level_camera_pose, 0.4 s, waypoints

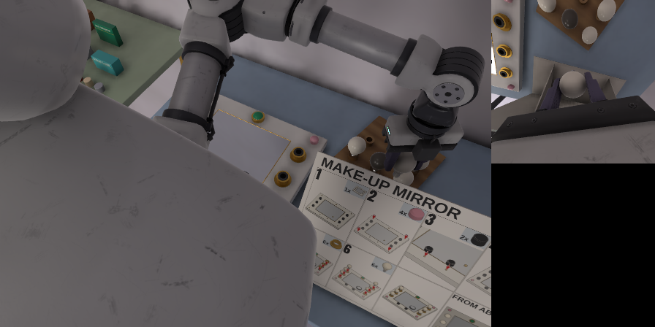R 274 573 367, 1 100 1, 100 -1 0, 43. Base. Camera 787, -5 83 55, 100 6 0
R568643342501600501600499500043 B500500500

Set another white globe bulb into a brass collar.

R548652352500600501593499537039
